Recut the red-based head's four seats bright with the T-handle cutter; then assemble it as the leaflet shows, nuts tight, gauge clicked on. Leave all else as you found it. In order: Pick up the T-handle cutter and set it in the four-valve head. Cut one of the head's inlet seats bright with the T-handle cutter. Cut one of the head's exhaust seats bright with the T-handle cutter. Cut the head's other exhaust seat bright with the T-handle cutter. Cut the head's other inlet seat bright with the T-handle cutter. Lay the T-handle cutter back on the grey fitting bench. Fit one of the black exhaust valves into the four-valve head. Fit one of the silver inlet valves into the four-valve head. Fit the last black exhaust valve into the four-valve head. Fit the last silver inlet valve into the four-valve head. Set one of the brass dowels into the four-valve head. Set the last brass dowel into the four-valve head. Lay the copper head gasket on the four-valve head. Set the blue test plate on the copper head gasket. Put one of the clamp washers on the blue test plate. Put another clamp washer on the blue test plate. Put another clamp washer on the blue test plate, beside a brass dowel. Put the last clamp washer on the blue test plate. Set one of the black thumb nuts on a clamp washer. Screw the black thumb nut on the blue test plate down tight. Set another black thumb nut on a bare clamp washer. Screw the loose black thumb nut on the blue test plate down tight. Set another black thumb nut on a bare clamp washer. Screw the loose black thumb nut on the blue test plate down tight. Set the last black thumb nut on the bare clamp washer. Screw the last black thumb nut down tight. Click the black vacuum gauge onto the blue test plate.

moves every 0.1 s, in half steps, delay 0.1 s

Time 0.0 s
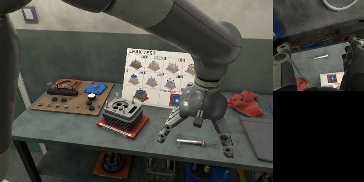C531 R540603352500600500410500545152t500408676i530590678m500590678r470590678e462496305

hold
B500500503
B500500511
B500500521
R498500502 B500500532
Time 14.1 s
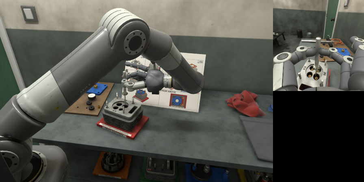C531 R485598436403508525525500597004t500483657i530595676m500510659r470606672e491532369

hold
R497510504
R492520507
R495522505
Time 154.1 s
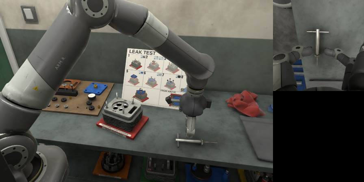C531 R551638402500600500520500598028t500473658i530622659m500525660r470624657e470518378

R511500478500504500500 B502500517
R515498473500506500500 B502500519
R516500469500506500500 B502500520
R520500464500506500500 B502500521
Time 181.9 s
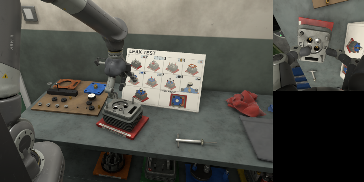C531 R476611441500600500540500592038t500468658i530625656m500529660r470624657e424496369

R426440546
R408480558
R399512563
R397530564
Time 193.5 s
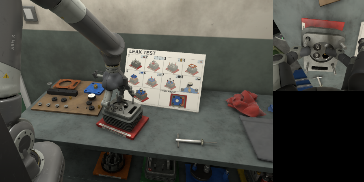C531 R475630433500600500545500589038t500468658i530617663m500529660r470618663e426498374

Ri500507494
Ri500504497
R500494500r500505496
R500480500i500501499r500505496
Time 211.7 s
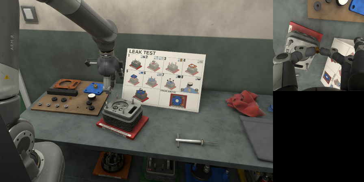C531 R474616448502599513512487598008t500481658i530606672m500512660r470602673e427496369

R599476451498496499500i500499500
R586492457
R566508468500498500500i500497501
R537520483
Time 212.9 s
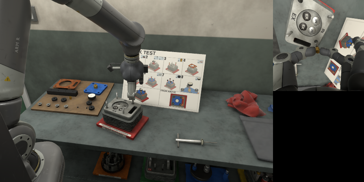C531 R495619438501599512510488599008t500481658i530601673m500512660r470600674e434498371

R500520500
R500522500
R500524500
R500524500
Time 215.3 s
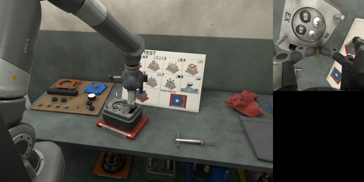C531 R495630439501600508510492599011t500480657i530601673m500514660r470600674e437502378

Rt500494501i500511493m500507500r500512493
Rt500494501i500516490r500516490
Rt500495501i500516489r500516489
Rt500496501i500512491m500501500r500513490
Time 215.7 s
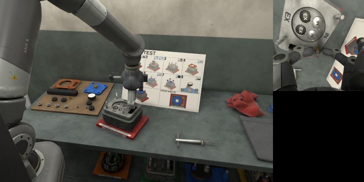C531 R495630439501600508510492599023t500475657i530615665m500521660r470614665e437502378

Ri500509493r500510492
hold
Ri500504497
hold
Rr500501499
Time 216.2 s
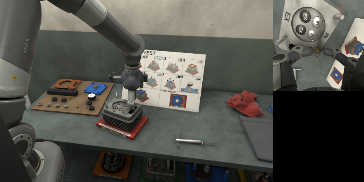C531 R495630439501600508510492599024t500473657i530625657m500521660r470624657e437502378

R501500498t500499502
R501492498t500500502
R500480500
R499460502t500503500
R500444500497500501500t500504499
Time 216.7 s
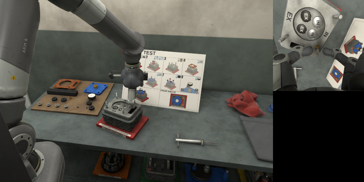C531 R495625439501600508510492599024t500473659i530625657m500521660r470625657e435501376

R500436500491500501500
R501438503487500501500
R501454503
R499472502496500500500
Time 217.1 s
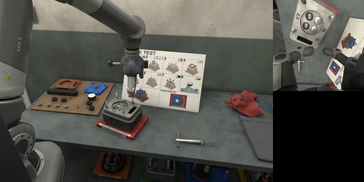C531 R495613439500600501509499600021t500476658i530625657m500521660r470625657e433499374

R500488500
hold
hold
hold
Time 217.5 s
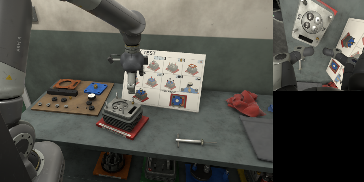C531 R495611439500600501510499600021t500477658i530625657m500521660r470625657e433499374

hold
Rt500492508m500508507
Rt500474518m500529518
Rt500448520m500547519
Rt500445512m500554511
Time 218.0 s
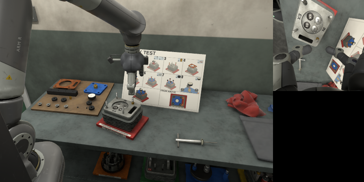C531 R495611439500600501510499600070t500454675i530625657m500547678r470625657e433499374

Rt500454501m500537502
Rm500524497
Rt500487496m500511497
hold
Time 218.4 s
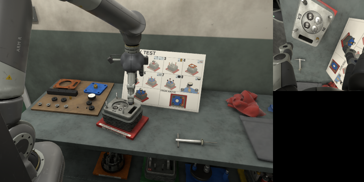C531 R495611439500600501510499600152t500410677i530625657m500588679r470625657e433499374

R500496500t500502499m500497499
R498486499t500511500m500489500
R495474502500496500500t500511500m500488500
R479466509500490500500t500510499m500489499
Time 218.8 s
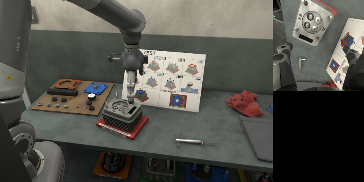C531 R494609439500600501509499600143t500415677i530625657m500581679r470625657e433499373

R462466519500486500500t500508499m500489499
R448480527502484501500t500507500m500489500
R441498530502482501500t500506500m500488500
R439512529502480501500t500507500m500487501
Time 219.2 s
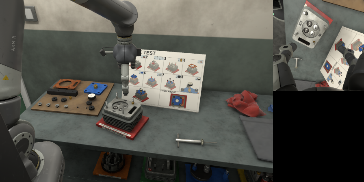C531 R484604444500600502496498600117t500426676i530625657m500566678r470625657e429497370

R439518527502478501500t500507499m500488500
R441520528504476501500t500508499m500488500
R443522529504476501500t500509500m500489500
R444524527504474501500t500509500m500488500
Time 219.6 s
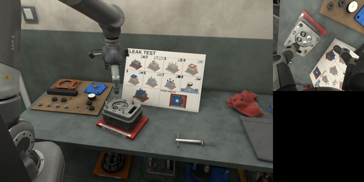C531 R471608450499600503479496598094t500434676i530625657m500551678r470625657e427497371

R441524528504472501500t500510500m500488500
R441522528504472501500t500510500m500488500
R442522526504472501500t500510500m500488500
R444524527504472501500t500509500m500488500
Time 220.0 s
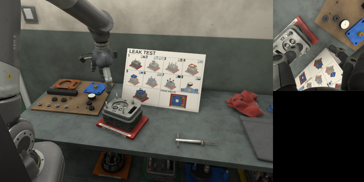C531 R458613456497600505458494591069t500445676i530625657m500537678r470625657e425498373

R443524529504472501500t500511500m500488500
R443524529504472501500t500512500m500488500
R441522528504472501500t500512500m500494500
R442522526503470503500t500512500m500495500
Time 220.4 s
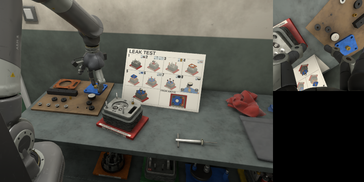C531 R447618462495600507442492581046t500456676i530625657m500525678r470625657e424499376

R444522527503470503500t500512500
R445522530503472503500t500512500
R443524529503474503500t500513500
R443524529503476503500t500502499i500499501m500496498r500499501
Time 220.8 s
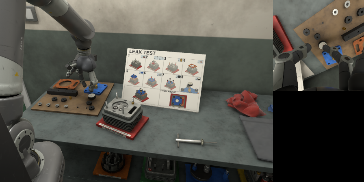C531 R432624469491599507424489564028t500471676i530625657m500522678r470625657e423502383

R442524526503476503500t500503498i500495504m500492497r500494506
R442522526503476503500t500501500i500500499m500499500r500501500
R443522529503476503500t500505500i500499500m500497500r500499501
R445524530501478503500t500506499i500493505m500497499r500497503
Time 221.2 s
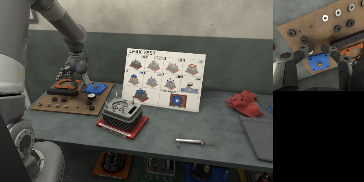C531 R420629475488599506414486549021t500474675i530622658m500518677r470623658e422506389

R444526527501482503500t500505499i500494505r500492506
R442526526502484501500t500499500i500503498m500503501r500503497
R447524526502486501500t500500501m500506502
R462524519501490503500i500506495r500507494
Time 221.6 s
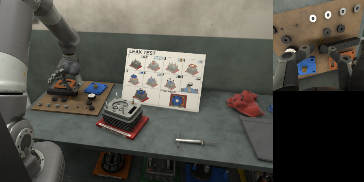C531 R409634480487599505409486538016t500477675i530620660m500516677r470620661e420509394

R478522511
R492512503502498501500
hold
hold
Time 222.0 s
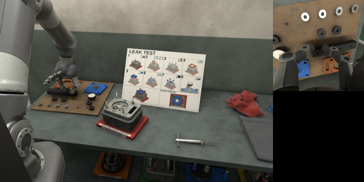C531 R404638483485599505407485534020t500477676i530624657m500520678r470624657e418512398

hold
R504508500
R505518498
R505530498
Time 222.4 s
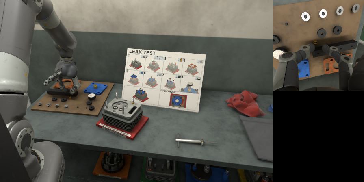C531 R405640482485599505407484534020t500477676i530624657m500520678r470624657e419513399

R504538500
R503534499
R500522500
R498508499
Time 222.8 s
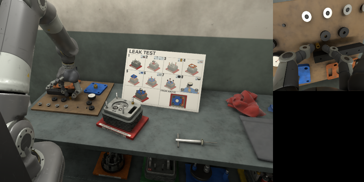C531 R406646482485599505407485535020t500477676i530624657m500520678r470624657e419515402

hold
R500502500
hold
Rt500503500m500496500
Rt500504500
Rt500504500m500496500
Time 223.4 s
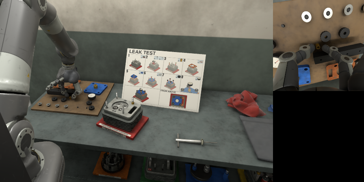C531 R406647482486599505407485534019t500478676i530624657m500520678r470624657e419516402

Rt500504500m500495500
Rt500504500
Rt500504500m500495500
Rt500501500m500498499
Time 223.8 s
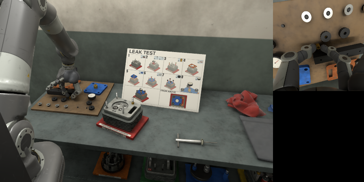C531 R406647482485599505407485534009t500482676i530624657m500515678r470624657e419516402

Rt500503499i500496504m500493497r500495504
R500498500t500503498i500493506r500493506
R501488498t500505498i500493506m500492497r500493506
R506476496i500492506r500492506
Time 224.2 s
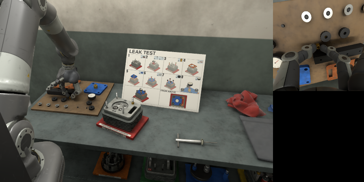C531 R405646482485599505407485534008t500483676i530620661m500514678r470620661e419515402

R523464479500504500500i500492506r500492506
R546456460500510500500i500492506r500492506
R567452441500516500500i500492505r500492505
R580452429500522500500i500493505r500493505
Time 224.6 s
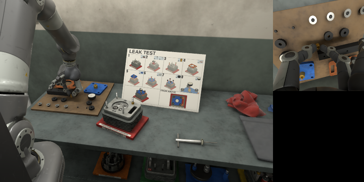C531 R413638476486599507409484539007t500483675i530611668m500514678r470611668e422507392

R584452424497524501500
R586452425497526501500i500495503r500495503
R586454425498530499500i500499500r500499500
R584454424498530499500
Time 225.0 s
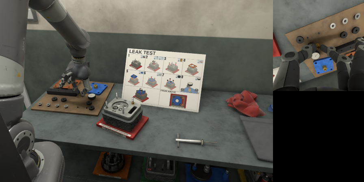C531 R431627460487599509419484556007t500483675i530604672m500514678r470604673e425498374

R586452425498528499500i500499500r500499500
R586452425498528499500i500497502r500497501
R585454427498526499500i500496502r500496502
R582458429497522501500
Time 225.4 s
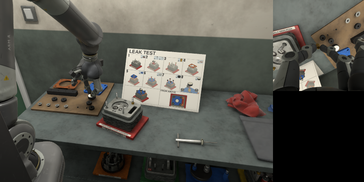C531 R450617443489599512433484572007t500483675i530603673m500514678r470602673e425493358

R572468438497516501500
R556478451498510499500
R533496472498506499500
R515512489
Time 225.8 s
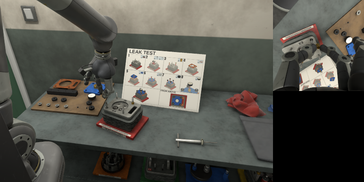C531 R464611431490599513441483579007t500483675i530600674m500514678r470600674e424491351

R505512498
R503504499499500497500
hold
hold
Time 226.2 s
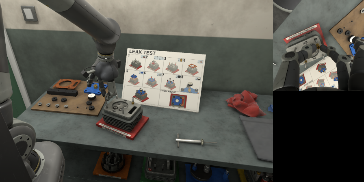C531 R465613430490599513441484579007t500483675i530600674m500514678r470600674e425492352

R499508502
R499514502
R497518501
R499520502
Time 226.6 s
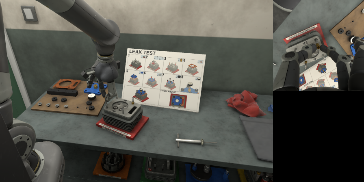C531 R465615430491599513441484579007t500483675i530600674m500514678r470600674e425492353

R500522500
R500524500
R500524500
R498524499496500499500
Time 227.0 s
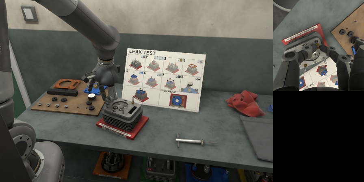C531 R465620430491599512441485580007t500483675i530600674m500513678r470600674e427493356

R497522503481500488500
R495518507468500477500
R495510507472500478500
R499502504487500488500
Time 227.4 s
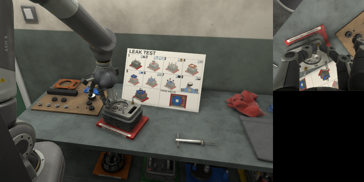C531 R465624431502600497441503580007t500482676i530600674m500513677r470600674e426495364

R501500498504500501500
R501500496516500513500
R504500495523500518500m500495498
R504500495524500516500
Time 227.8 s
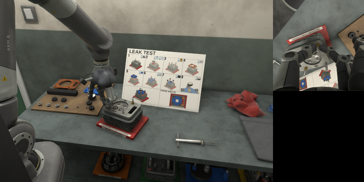C531 R465624431500600500441500581007t500482676i530600674m500513677r470600674e427494363

R501500498510500506500
R499500502495500496500
hold
hold
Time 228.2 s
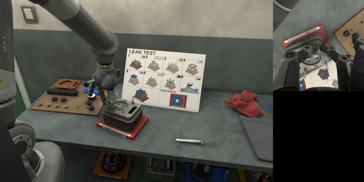C531 R465624430495600508441491580007t500483675i530600674m500513677r470600674e428494360

hold
Rt500502499m500497499
Rt500499500m500499500
Rt500498500m500502500
Rt500497500m500503500
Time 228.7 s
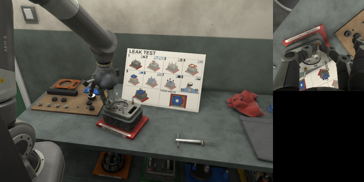C531 R465624431495600507441492580010t500481676i530600674m500515677r470600674e427494360

Rt500496500m500504500
Rt500496500m500504500
Rt500498500i500508495m500504500r500508495
Rt500499500i500515491m500503500r500515491
Rt500499500i500516490m500503500r500518488
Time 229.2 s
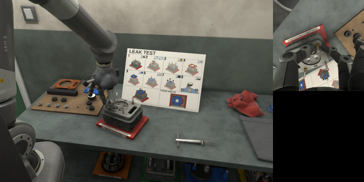C531 R465624431495600507441492580018t500478676i530607670m500519678r470607670e427494360

Ri500514490r500515489
Ri500510492r500510492
Ri500507494r500507495
Ri500505496
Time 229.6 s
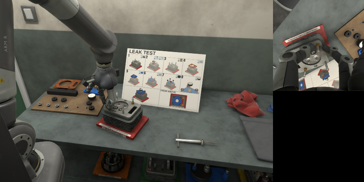C531 R465624431495600507441492580021t500477676i530622659m500521678r470623658e427494360

hold
hold
R498502499
R497502501
R497502501
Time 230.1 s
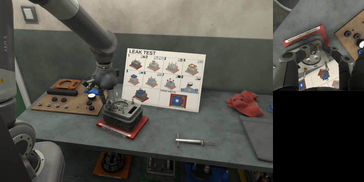C531 R465624431495600507441492580021t500477676i530625657m500521678r470624657e427494360

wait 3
Rt500505500m500496500
hold
Rt500505500
Rt500502500m500496500
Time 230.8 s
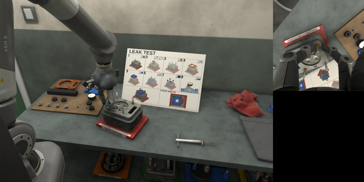C531 R465625431495600507441492580015t500480676i530625657m500518678r470624657e427494360

Rt500499500m500496501
Rt500499500
Rm500495500
Rm500494500
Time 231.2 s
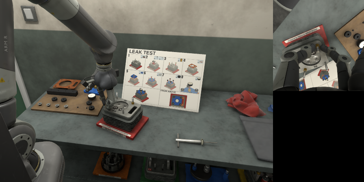C531 R465625431495600507441492580011t500480676i530625657m500514679r470624657e427494360

Rm500494500
Rt500504499m500497498
Rt500507498i500496504m500494496r500496503
Ri500492507r500493506
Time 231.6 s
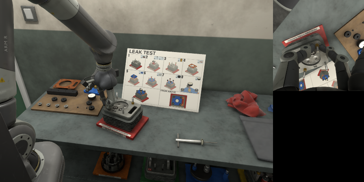C531 R465625431495600507441492580009t500480676i530625657m500511679r470624657e427494360

Ri500491507m500493497r500493506
R500498500i500492507m500492497r500492506
R497498501493500495500i500494505r500492506
R497498503481500488500i500492505r500492506
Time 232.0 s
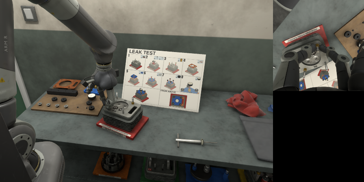C531 R465624431496600506441493580007t500481676i530615665m500512678r470615665e427494361

R496500505478500485500i500495503r500492505
R499502504486500488500i500499501r500495503
R500502500499500497500
R501500498512500509500r500496502
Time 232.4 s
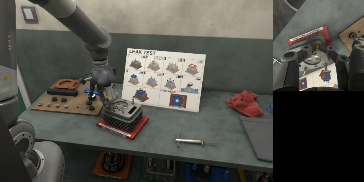C531 R464624431504600494441507580007t500481676i530605672m500511678r470607671e426495365

R502500494519498516500
R502500494525498519500
R503500497516500513500r500496502
R500498500502502501500
